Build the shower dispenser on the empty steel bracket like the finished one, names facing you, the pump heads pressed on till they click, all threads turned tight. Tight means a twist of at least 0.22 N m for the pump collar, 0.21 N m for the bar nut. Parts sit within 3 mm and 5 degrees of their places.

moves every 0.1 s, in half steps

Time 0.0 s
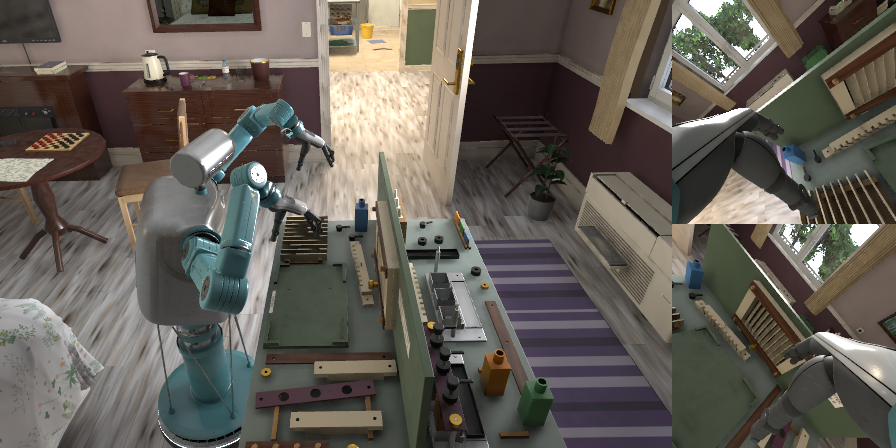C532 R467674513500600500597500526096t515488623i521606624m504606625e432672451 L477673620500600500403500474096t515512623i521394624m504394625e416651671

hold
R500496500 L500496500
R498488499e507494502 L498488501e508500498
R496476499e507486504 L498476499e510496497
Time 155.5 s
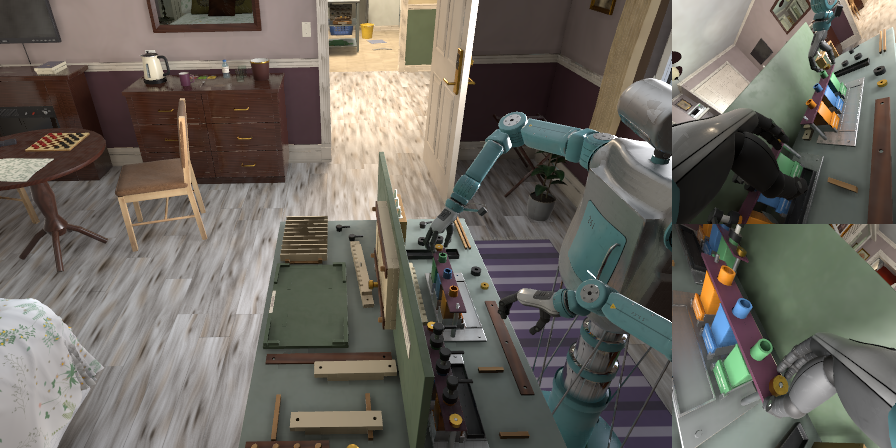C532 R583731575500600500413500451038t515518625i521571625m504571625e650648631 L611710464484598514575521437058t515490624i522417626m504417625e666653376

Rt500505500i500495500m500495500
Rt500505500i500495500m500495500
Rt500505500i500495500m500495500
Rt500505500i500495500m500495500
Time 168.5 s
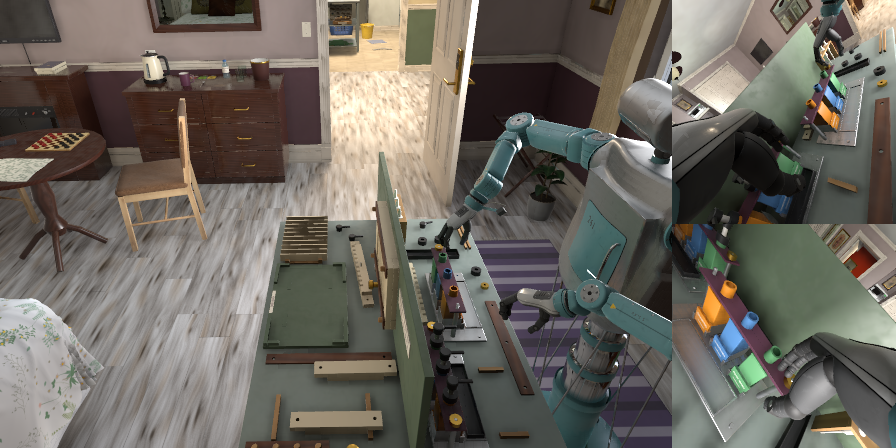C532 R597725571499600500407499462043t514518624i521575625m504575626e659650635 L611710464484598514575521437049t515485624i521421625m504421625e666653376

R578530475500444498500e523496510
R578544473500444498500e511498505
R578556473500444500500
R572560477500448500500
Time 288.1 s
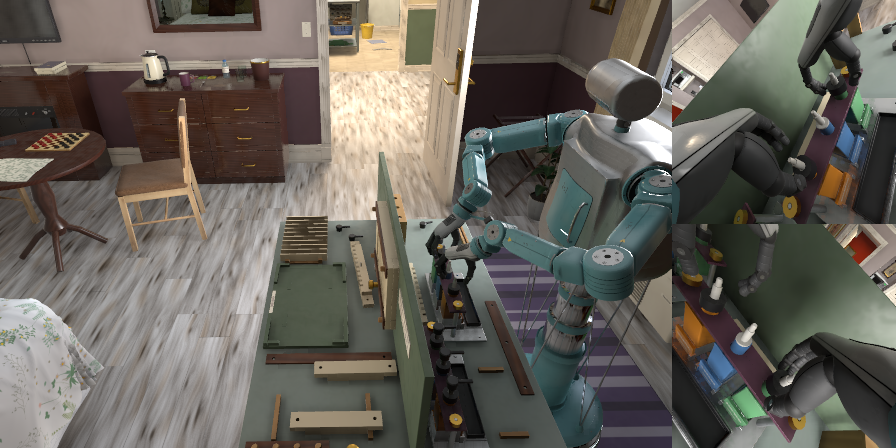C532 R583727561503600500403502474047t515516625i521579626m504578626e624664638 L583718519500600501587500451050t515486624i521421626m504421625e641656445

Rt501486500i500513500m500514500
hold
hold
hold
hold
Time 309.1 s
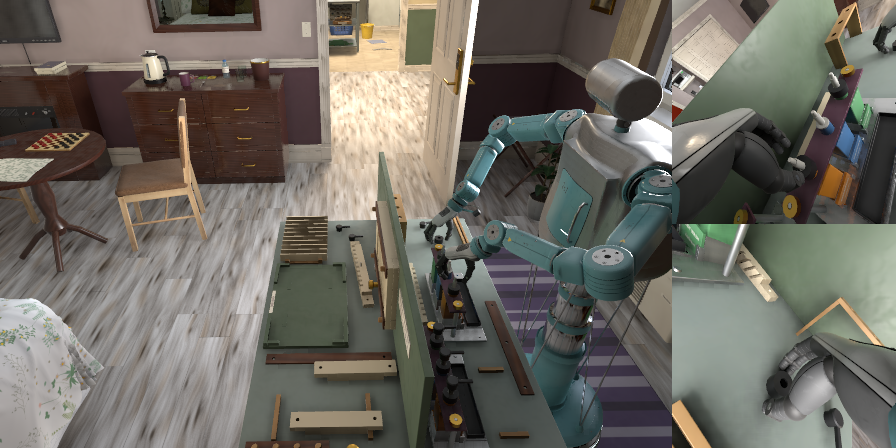C532 R597763633500600500404500473050t515514624i521579625m504579625e659668679 L583718519500600501587500451040t515481624i521426625m504426625e641656445

Ri500495500m500496500
Rt500504500i500496500m500496500
Rt500504500i500496500m500496500
Ri500496500m500496500
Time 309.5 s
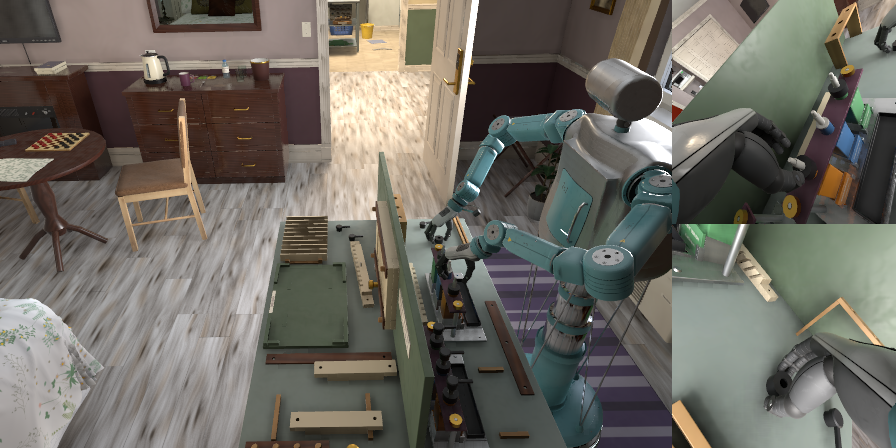C532 R597763633500600500404500473039t515519624i521573625m504573625e659668679 L583718519500600501587500451040t515481624i521426625m504426625e641656445

Rt500504500i500496500m500496500
Rt500504500i500496500m500496500
Rt500504500i500496500m500496500
Rt500504500i500496500m500496500
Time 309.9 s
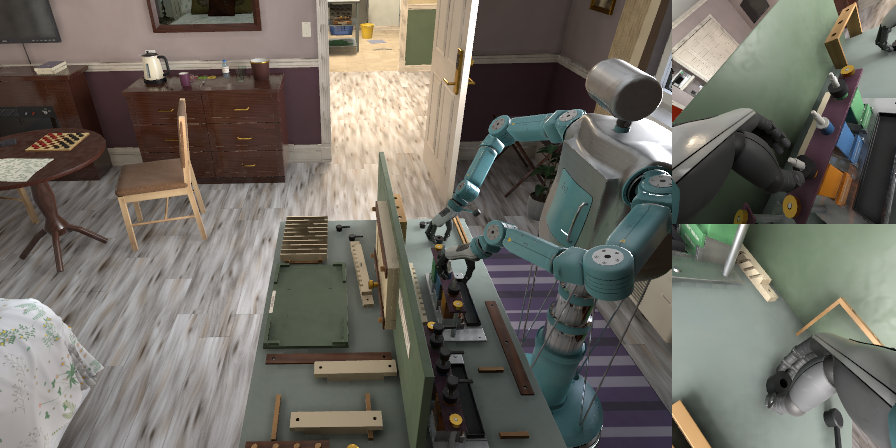C532 R597763633500600500404500473032t515522624i521569625m504569625e659667679 L583718519500600501587500451040t515481624i521426625m504426625e641656445

Rt500499500i500499500m500501500
Rt500504499m500500499
Rt501508498i500497499m500499499
Rt501512498i500495499m500497499
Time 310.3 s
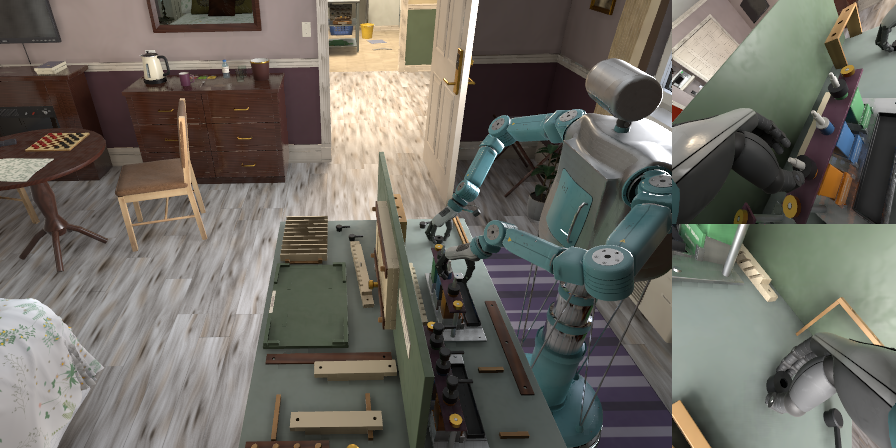C532 R596763633500600500404500473030t515524624i521568625m504569625e659668679 L583718519500600501587500451040t515481624i521426625m504426625e641656445

R500488498t501510498 L503494490500498502500
R500464496i500494499m500496500 L512482473500496504500
R496438478m500495499 L523468450503492506500
R493424448 L533456427505488508500
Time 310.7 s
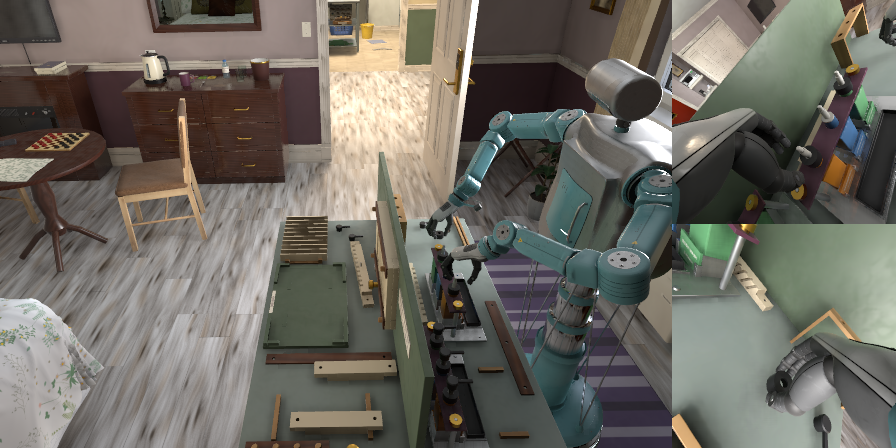C532 R596753630500600500404500474029t515525624i521568625m504569625e659664681 L586713511497600502589504455040t515481624i521426625m504426625e646655440

R491416425 L540456410505486512500
R488414415e462480485 L541460402505484512500
R486416413e454480478 L543468402505484512500
R488416415e449482471 L543476400505484512500
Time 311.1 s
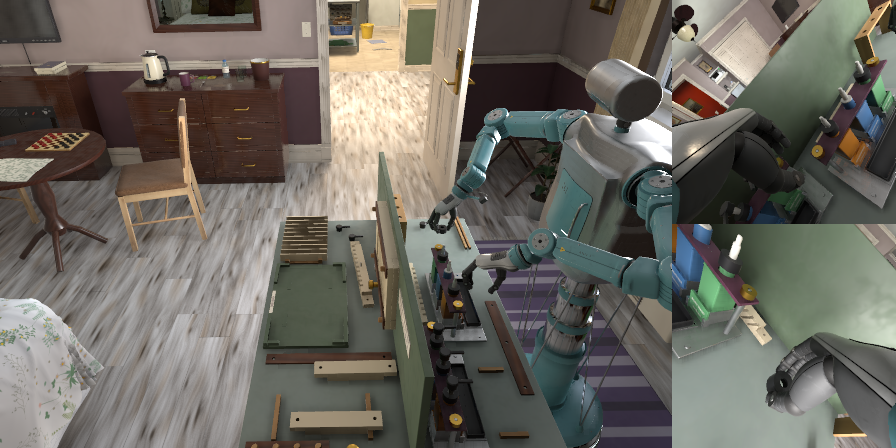C532 R593735612500600500404500474029t515524624i521568625m504569625e652660678 L595705491487599505593514466040t515481624i521426625m504426625e667649426

R488416415e447482465 L540486410503484512500
R488418413e442482457 L531494427503488508500
R486424409e437482446 L521500448503492506500
R485432403e434484434 L513502467502494504500
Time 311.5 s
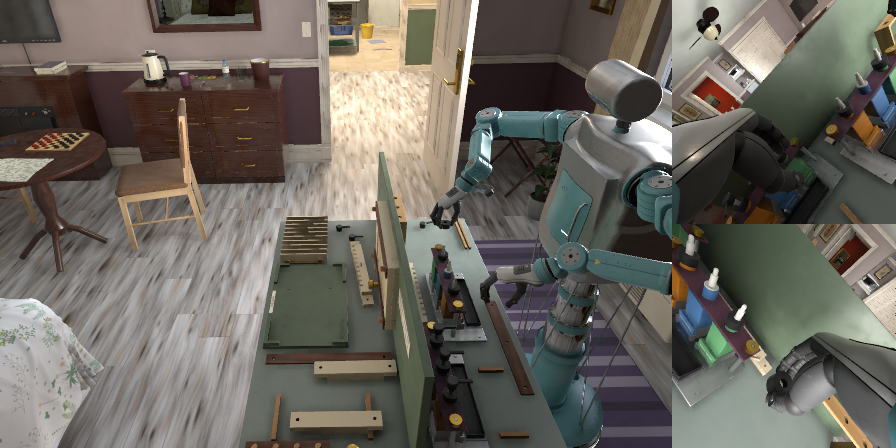C532 R591718593500600500404500474029t515524624i521568625m504569625e640656669 L601704477480598506594521474040t515481624i521426625m504426625e686644421

R484444395e432488420 L508502481500496502500
R484458389e433490408 L505502489
R483470385
R483482383 L500500498
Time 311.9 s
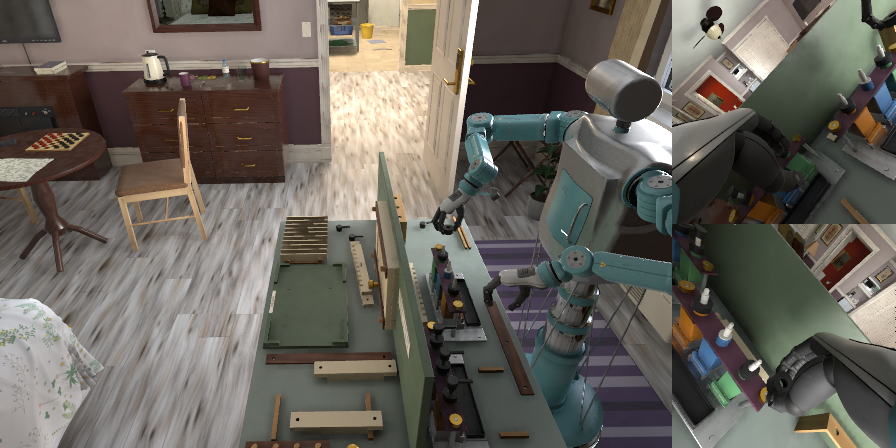C532 R587710569500600500404500474029t515524624i521568625m504569625e626654650 L602704475480598505595521475040t515481624i521426625m504426625e689643421

R483492381
R483498381e467502383
R486500391
R488502411
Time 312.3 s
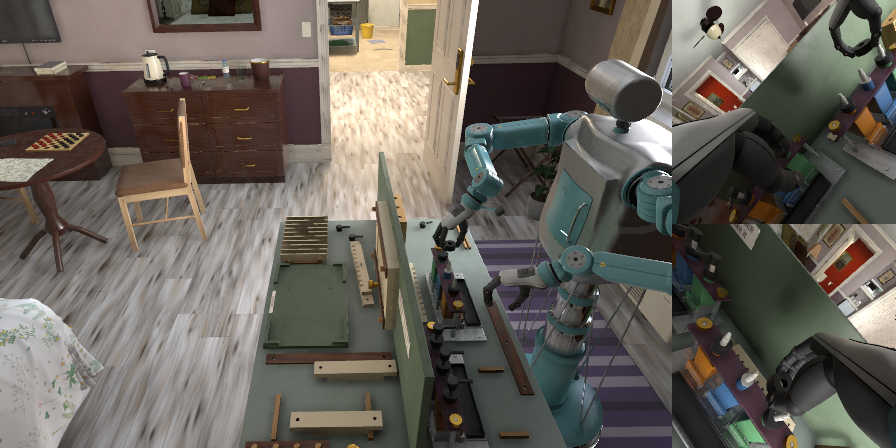C532 R584710547501600501404501474029t515524624i521568625m504569625e619655626 L601704475480598505595521475040t515481624i521426625m504426625e689643421

R492508440
R495516468
R497518488
R500512498
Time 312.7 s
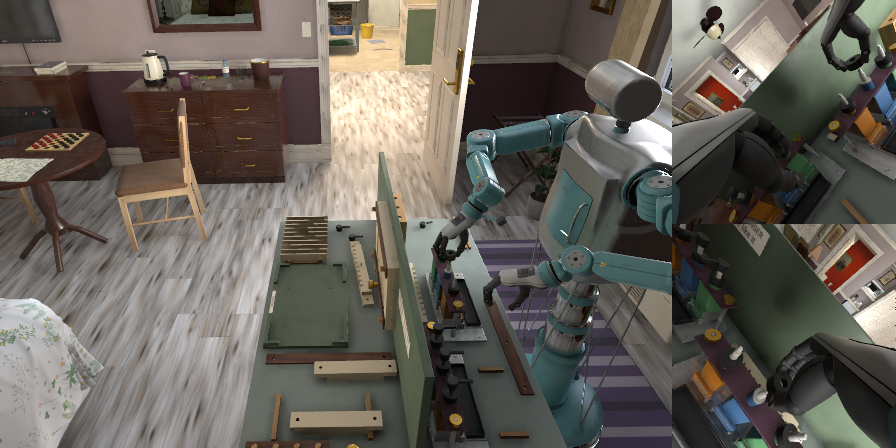C532 R583713538500600500404500473029t515524624i521568625m504569625e619657618 L601704475480598505595521475040t515481624i521426625m504426625e689643421

R500506502
hold
hold
Rt499509499m501496499
hold
